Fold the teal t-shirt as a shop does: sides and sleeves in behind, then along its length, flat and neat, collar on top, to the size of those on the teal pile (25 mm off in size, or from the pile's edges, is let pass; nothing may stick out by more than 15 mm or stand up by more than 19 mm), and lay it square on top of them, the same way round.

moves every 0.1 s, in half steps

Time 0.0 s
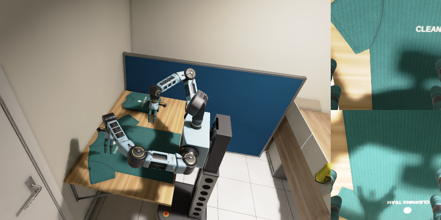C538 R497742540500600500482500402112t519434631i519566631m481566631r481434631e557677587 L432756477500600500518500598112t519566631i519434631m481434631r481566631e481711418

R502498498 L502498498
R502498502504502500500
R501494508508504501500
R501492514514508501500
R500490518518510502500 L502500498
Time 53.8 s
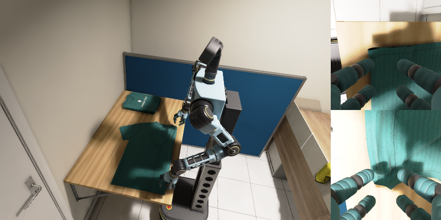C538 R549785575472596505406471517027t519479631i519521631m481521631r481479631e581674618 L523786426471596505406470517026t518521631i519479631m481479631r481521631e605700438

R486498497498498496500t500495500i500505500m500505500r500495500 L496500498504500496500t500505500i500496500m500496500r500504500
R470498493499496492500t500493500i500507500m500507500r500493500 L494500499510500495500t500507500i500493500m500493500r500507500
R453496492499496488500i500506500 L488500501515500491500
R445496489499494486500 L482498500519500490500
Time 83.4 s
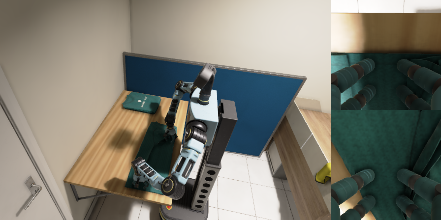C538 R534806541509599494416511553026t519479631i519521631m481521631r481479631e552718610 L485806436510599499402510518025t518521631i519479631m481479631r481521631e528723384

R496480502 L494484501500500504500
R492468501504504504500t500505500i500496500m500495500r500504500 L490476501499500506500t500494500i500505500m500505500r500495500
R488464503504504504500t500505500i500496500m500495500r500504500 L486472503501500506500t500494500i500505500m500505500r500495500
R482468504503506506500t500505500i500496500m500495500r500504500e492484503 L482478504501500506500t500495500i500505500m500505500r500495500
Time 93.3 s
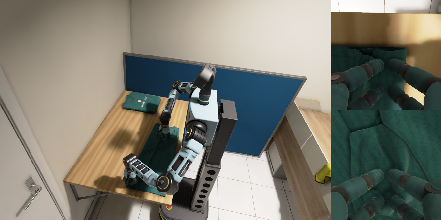C538 R520797539500600500418500558003t519490631i519510631m481510631r481490631e545717607 L467801439500600500401500517004t518510631i519490631m481490631r481510631e522725390

R494452503500458500500 L507448517500480500500
R490458505500458500500 L510450527500476500500
R485466507500458500500e488472505 L513456537500476500500
R483474509500460500500 L514462545500478500500
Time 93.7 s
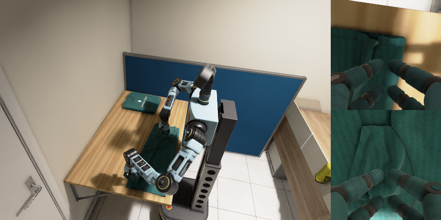C538 R518790540500600500406500535003t519490631i519510631m481510631r481490631e543712608 L468792443499600500400499504004t518510631i519490631m481490631r481510631e521724389

R483482509500464500500 L516470546500480498500
R485490509500470500500 L515478541500482498500
R490494505500478500500 L513486533500486500500
R496498504 L508492521
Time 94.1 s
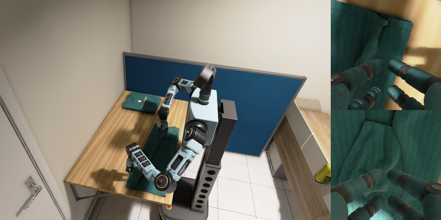C538 R515787541500600499401500517003t519490631i519510631m481510631r481490631e542709609 L470788450500600500400500493004t518510631i519490631m481490631r481510631e519726392

R500498502500494500500
hold
hold
hold
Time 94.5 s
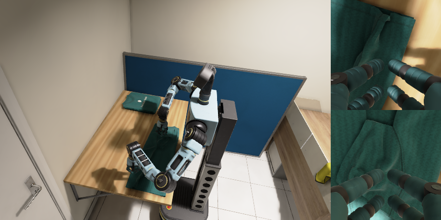C538 R515787541500600499401500514003t519490631i519510631m481510631r481490631e542709609 L470788452500600500400500492004t518510631i519490631m481490631r481510631e519726393

B500500497
B500498488
R502500500 B500496474
B501494460
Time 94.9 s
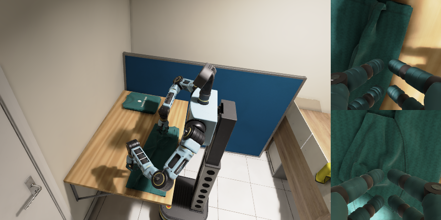C538 R517787545500600500402500519003t519490631i519510631m481510631r481490631e547709611 L468788458500600500400500497004t518510631i519490631m481490631r481510631e516726396

B501493447
B501491437
B501490430
B501490426
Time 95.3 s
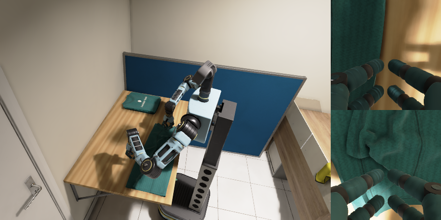C538 R529787561500600499407500538003t519490631i519510631m481510631r481490631e569709619 L464788484500600500401500516004t518510631i519490631m481490631r481510631e500726413

B501490425
B500490427
B500491432
B501492440
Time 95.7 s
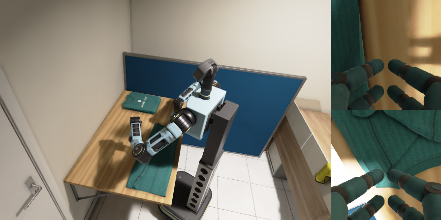C538 R546787575500600499417500556003t519490631i519510631m481510631r481490631e597709623 L466787513500600500407500536004t518510631i519490631m481490631r481510631e486726436

L502498496500500500500 B501493451
B501495464
L500500498 B500497478
hold
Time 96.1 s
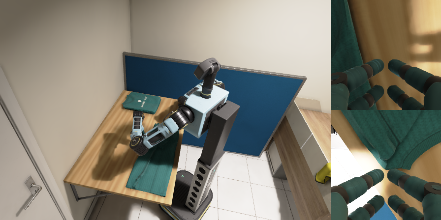C538 R554788580500600499423500564003t519490631i519510631m481510631r481490631e612709623 L469787526500600500411500545004t518510631i519490631m481490631r481510631e480726450

hold
hold
hold
hold
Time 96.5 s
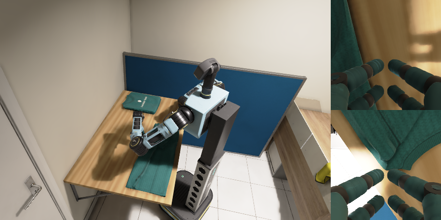C538 R553787579500600500423500564003t519490631i519510631m481510631r481490631e612709623 L469788526500600500410500545004t518510631i519490631m481490631r481510631e480726450

hold
hold
hold
R501500492500496500500 L511500509500498500500
R497500486500490500500 L520500522500496500500
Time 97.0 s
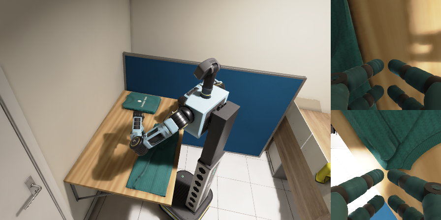C538 R553787579500600500423500563003t519490631i519510631m481510631r481490631e612709623 L469788526500600500410500544004t518510631i519490631m481490631r481510631e480726451

R496502480500486500500 L531500535500494500500
R496504478500482500500 L538500543500492500500
R496506474500480500500 L544502548500490500500
R494508471500476500500 L550504552500490500500
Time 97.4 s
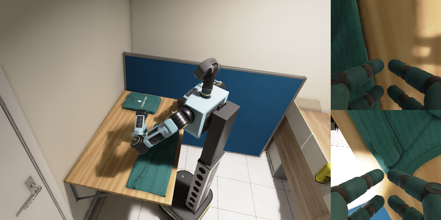C538 R553788576500600500417500555003t519490631i519510631m481510631r481490631e609711623 L475788533500600500409500540004t518510631i519490631m481490631r481510631e481730457

R493512469500474500500 L554506555500490500500
R493516469500472500500 L557508559500488500500
R495520469500472500500 L559512561502488500500
R496524472500472500500 L561514561502486500500
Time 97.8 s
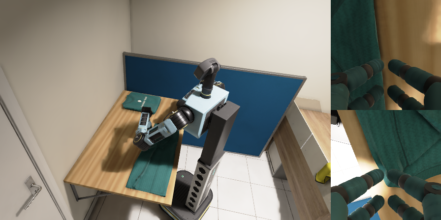C538 R551791571500600500409500541003t519490631i519510631m481510631r481490631e604713621 L484789543500600500406500534004t518510631i519490631m481490631r481510631e484734467

R496528474500472502500 L561516561502486500500
R496530474500472502500 L561516561500486500500
R496534476500476500500 L561518561500486500500
R496538478500482500500 L559520559500488502500
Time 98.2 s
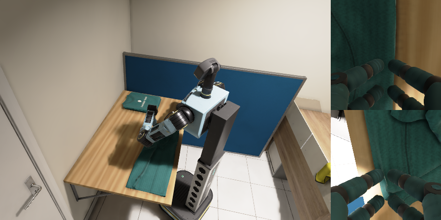C538 R550796566500600500403500526003t519490631i519510631m481510631r481490631e599716619 L494793554500600499403501526004t518510631i519490631m481490631r481510631e489738478

R498546482500488500500e477520486 L559522557502490502500
R499554484e481522484 L559526557502494500500
R501550490 L558532553
R502542494 L554536549
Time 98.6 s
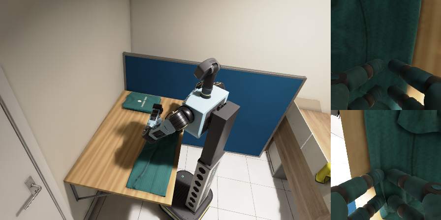C538 R550805564500600500402500521003t519490631i519510631m481510631r481490631e596720617 L504797564500600500402500522004t518510631i519490631m481490631r481510631e495740488

R500526498 L543540538
L530540525
R500504498 L515540511
L504536502
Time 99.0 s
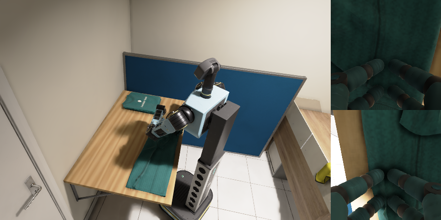C538 R550808564500600500402500521003t519490631i519510631m481510631r481490631e596721616 L510804570500600500402500522004t518510631i519490631m481490631r481510631e500741494

L494526499
L488512501
Rt500499500i500501501 L482502500
Rm500501501 L480500502
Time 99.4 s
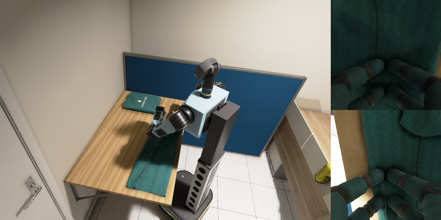C538 R550808564500600500402500521004t519490631i519510631m481510631r481490631e596721616 L509807570500600500402500522004t518510631i519490631m481490631r481510631e500741495

L480500502
Rr500499500 L480500502
L480500502
L480500500
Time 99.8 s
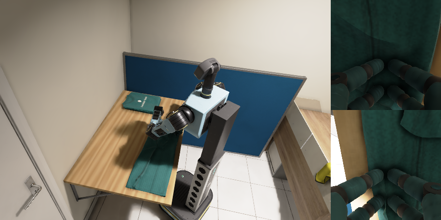C538 R550808564500600500402500521004t519490631i519510631m481510631r481490631e596721616 L505808571500600500402500522004t518510631i519490631m481490631r481510631e499740495

L486498501
Rt500500501
hold
Ri500502500
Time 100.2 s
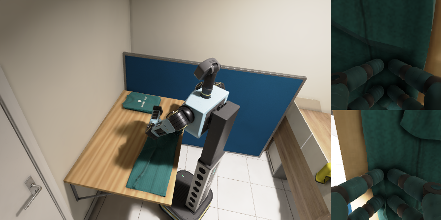C538 R550808564500600500402500521004t519490632i519510631m481510631r481490631e596721616 L503807571500600500402500522004t518510631i519490631m481490631r481510631e499740496

Rr500501500
Rm500502501
L498500498
L494500499
L488500499
Rt500500499 L486500501
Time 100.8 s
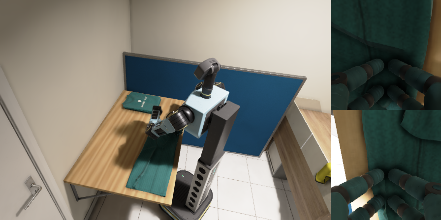C538 R550808564500600500402500521005t519490632i519511631m481510631r481490631e596721616 L502808571500600500402500522004t518510631i519490631m481490631r481510631e499739496

L484500501
L482500500
Rt500499500i500500501 L480498500
Rm500502500 L480500500
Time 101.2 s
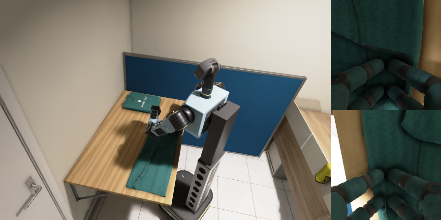C538 R550808564500600500402500521005t519490631i519510631m481510631r481490631e596721616 L499808572500600500402500522004t518510631i519490631m481490631r481510631e498739496

L480500500t501500500
L482500502
Ri500500499 L482498502
L482500500
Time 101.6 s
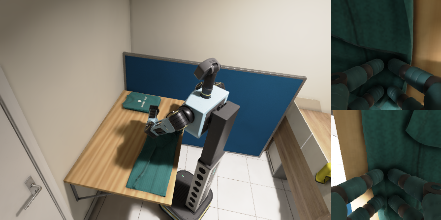C538 R550808564500600500402500521004t519490631i519510631m481511631r481490631e596721616 L496808572500600500402500522004t519510631i519490631m481490631r481510631e497738497

Rt500500501m500501501 L482500500r500501500
L484500501
L488498499
Lt499501500
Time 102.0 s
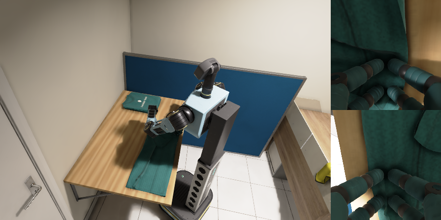C538 R550808564500600500402500521004t519490631i519510631m481511631r481490631e596721616 L493808572500600500402500522004t519510631i519490631m481490631r481510631e497737497

hold
Ri500500501m500500501
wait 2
L500482498
Rm500501499 L500462496
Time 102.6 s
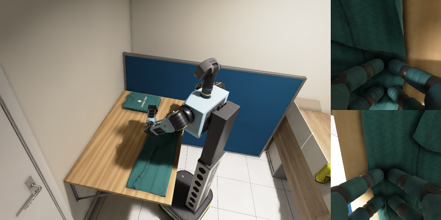C538 R550808564500600500402500521004t519490632i519510631m481510632r481490631e596721616 L493806572500600500402500522005t518511631i519490631m481490631r481510631e496737497

Rt500500499 L497446490
Rm500501500 L492438479t500499500
L479436458
L467434437e465498439
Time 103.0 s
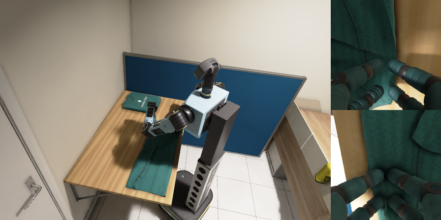C538 R550808564500600500402500521004t519490631i519510631m481510631r481490631e596721616 L491796568500600501402500522004t518510631i519490631m481490631r481510631e492736493

L459438418
L456444406
L456450400
Rt500500501 L460456398
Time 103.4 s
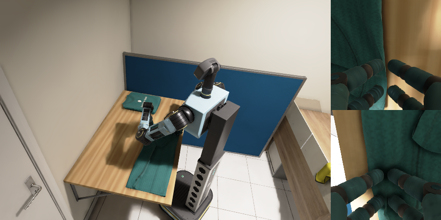C538 R550808564500600500402500521004t519490631i519510631m481510631r481490631e596721616 L483786553500600501402500522004t518510631i519490631m481490631r481510631e486735478

Ri500501500 L463460396
L465464397
Rm500500501 L467468397
L468472399
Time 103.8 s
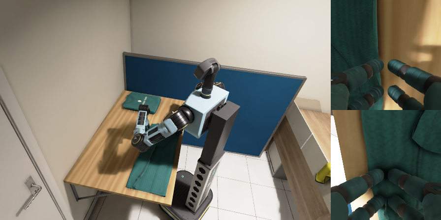C538 R550808564500600500402500521004t519490631i519510631m481510631r481490631e596721616 L477780536500600501402500522004t518510631i519490631m481490631r481510631e482731461

L472480403
L475486412
L480490424
Rm500500499 L485494437
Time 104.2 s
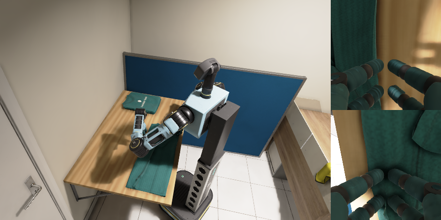C538 R550808563500600500402500521004t519490631i519510631m481510632r481490631e596721616 L473778521500600501402500522004t518510631i519490631m481490631r481510631e481724446

L493496459
L498498480
Rt500499499
hold
Rm500501501
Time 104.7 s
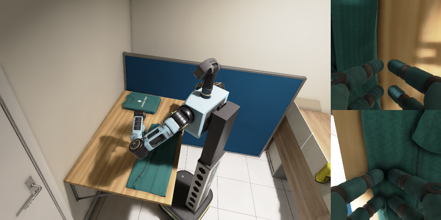C538 R550808564500600500402500521005t519490630i519510631m481510631r481490631e596721616 L472777517500600500402500522004t518510631i519490631m481490631r481510631e481721441

hold
R504492500t500486500i500515499m500515500r500486500 L504498502500498500500t500513500i500488500m500488500r500512500
R502476500t500478500i500523499m500524500r500477500 L505494506500496500500t500518500i500482500m500482500r500518500
R502460500t500482500i500524498m500525499r500481499 L509488513500494500500
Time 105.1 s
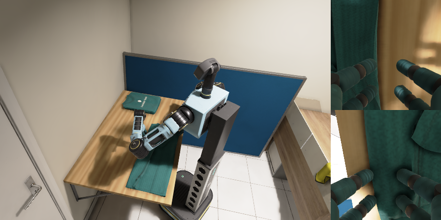C538 R550806564500600500402500521035t519474631i519525631m481525631r481476632e596721616 L473777518500600500402500520029t518523631i519478631m481478631r481522631e481722442

R500448500t500493500i500510500m500510500r500491500 L512484519500492500500
R497444508500496500500t500501501i500500501m500500499r500499500 L516482521500490500500
R490442521500494500500t500502500m500496500 L518480526500490500500
R479442540500490500500 L518476528500488502500
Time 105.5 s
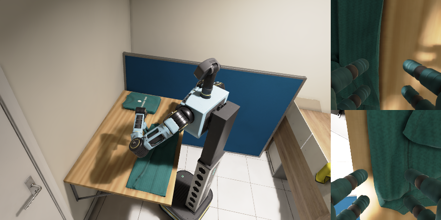C538 R548796566500600500402500519042t519472631i519529631m481530631r481471631e597717618 L475774522500600500401500515039t518527631i519472631m481472631r481528631e481724445

R465440557500490500500e504450522 L519474532500488502500
R454440568500488500500i500499500m500499500 L521474532500486500500
R446440572500488500500 L523472534500486500500
R442440569500486500500 L523472536500484500500
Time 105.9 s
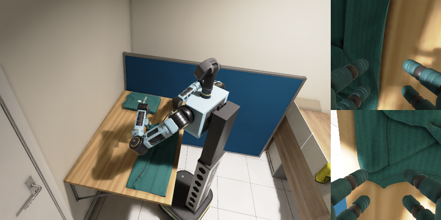C538 R540786577500600499401500512041t519472631i519528631m481529631r481472631e598709622 L478769528500600500400500507039t518528631i519472631m481472631r481528631e480726451

R436440565500484500500 L523470536500484500500e490504545
R430440564502484500500 L525470538500484500500e484492545
R424442564502484500500 L525468538500484500500e480484544
R421444562502482500500 L525468540500484500500e480480546
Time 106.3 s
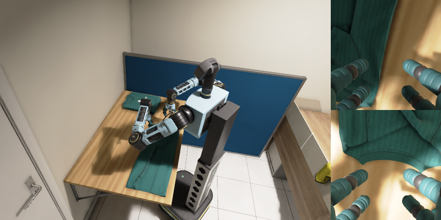C538 R528776588500600500400500502041t519472631i519528631m481529631r481472631e594703623 L482764534499600500400499497039t518528631i519472631m481472631r481528631e478726459

R417444559500482500500 L525468538500484500500e482478547
R413446555500482502500 L525468538500484500500e482476547
R412446547500484502500 L523468538502484500500e484476545
R410446539502484502500 L525470538502484498500e484474545
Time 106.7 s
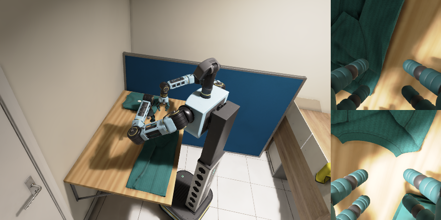C538 R513767598500600499400500492041t519472631i519528631m481529631r481472631e586699621 L486759541499600500401499487039t518528631i519472631m481472631r481528631e475722467

R413448527502484500500 L523470536500484498500e486472547
R414448517502482502500 L523472536500486498500e486468545
R419452507502482502500 L521472534500486500500e488466543
R422454501502482502500 L521474532500486500500e489466539
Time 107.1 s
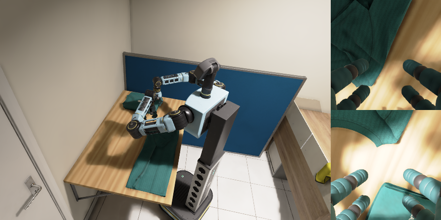C538 R498758601500600499402500481041t519472631i519528631m481529631r481472631e574695616 L489754548500600499402500479039t518528631i519472631m481472631r481528631e472716474

R426456496502484502500 L520474530502486500500e489464535
R429460490502486502500 L520476528502488500500e491466533
R435464486500486502500 L516478523500490500500e494472528
R443468485502488502500 L516480521500492500500e498478528
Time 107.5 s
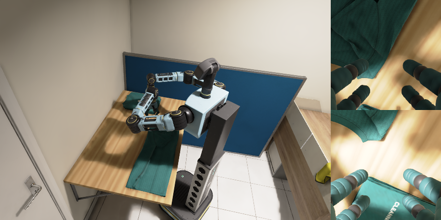C538 R485752599500600499404500473041t519472631i519528631m481529631r481472631e563692607 L492751552500600500404500472039t518528631i519472631m481472631r481528631e471711480

R451472486502490502500 L514484519500492500500e498480524
R465480487502492500500 L511488515e498482518
R481488492 L507492507
hold
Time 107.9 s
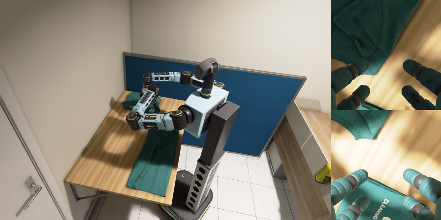C538 R479749598501600500405501468041t519472631i519528631m481529631r481472631e556690599 L493749555500600500405500469039t518528631i519472631m481472631r481528631e470708484

hold
hold
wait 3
B499500505
B498501513
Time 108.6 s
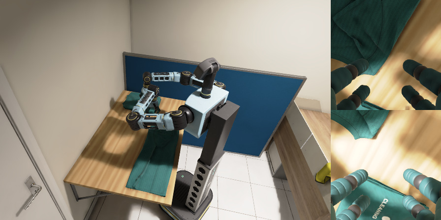C538 R479749597500600500405500468041t519472631i519528631m481529631r481472631e556690599 L493749554500600500405500469039t518528631i519472631m481472631r481528631e470707483

B496501523
B495502532
B494502540
B492503548
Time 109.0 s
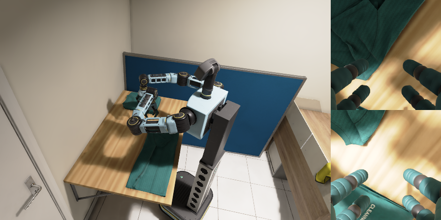C538 R472749586500600500408500460041t519472631i519528631m481529631r481472631e548690594 L490749544500600500408500460039t518528631i519472631m481472631r481528631e474707471

B491503556
B490503563
B489503569
B488504574
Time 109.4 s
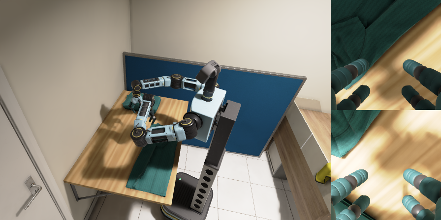C538 R461749560500600500417500444041t519472631i519528631m481529631r481472631e535690582 L486749523500600500417500444039t518528631i519472631m481472631r481528631e483708447

B487504578
B487504581
B487504583
B487504583
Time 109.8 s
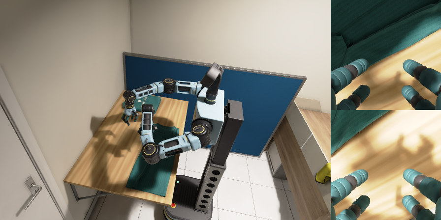C538 R454749524500600500433500426041t519472631i519528631m481529631r481472631e520690563 L488749493500600500432500426039t518528631i519472631m481472631r481528631e502708420

B486504583
B486504581
B487504579
B488503575
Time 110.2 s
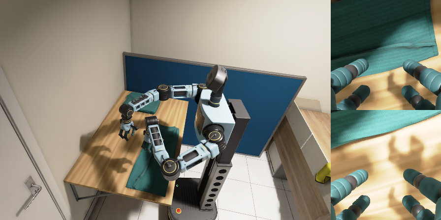C538 R456749487500600501453501412041t519472631i519528631m481529631r481472631e511690541 L496749465500600500452500412039t518528631i519472631m481472631r481528631e528708398

B489503571
B490503565
B491503559
B492503551
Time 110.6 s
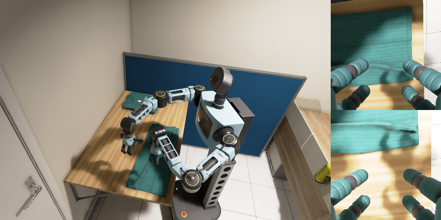C538 R464749458500600501471501404041t519472631i519528631m481529631r481472631e508690521 L507749445500600500470500405039t518528631i519472631m481472631r481528631e552708385

B493502543
B494502535
B496501526
B497501517
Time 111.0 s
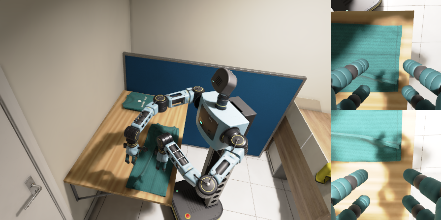C538 R471749443500600501481501402041t519472631i519528631m481529631r481472631e507690511 L516749434500600500481500402039t518528631i519472631m481472631r481528631e566708379

R502500504
hold
hold
hold
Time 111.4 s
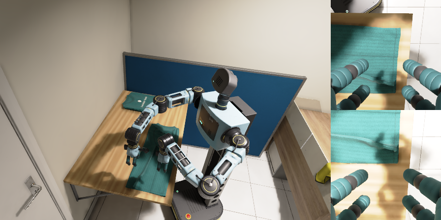C538 R472749441500600500483500402041t519472631i519528631m481529631r481472631e507690509 L516749433500600500482500402039t518528631i519472631m481472631r481528631e568708379

hold
hold
R504500502 L502502502
R502510502e502512496 L502510502e498510502
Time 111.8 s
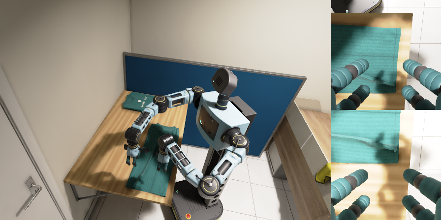C538 R472749441500600500483500402041t519472631i519528631m481529631r481472631e507690510 L516749433500600500482500402039t518528631i519472631m481472631r481528631e568708379

R502524502e502526494 L502522502e498524502
R502538502e502542496 L502538502e500540500
R502550502e502552496 L502552500e500550500
R502562502e502560496 L502564500e502558500
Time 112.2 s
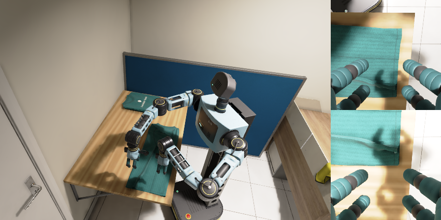C538 R472756441500600500483500402041t519472631i519528631m481529631r481472631e507696509 L516756433500600500482500402039t518528631i519472631m481472631r481528631e568713379

R502564502e502560496 L502564500e502560502
R504556502e502556496 L502556502e500554502
R504552502e502552496 L502550502e498550502
R504550504e502552496 L502550502e498550502
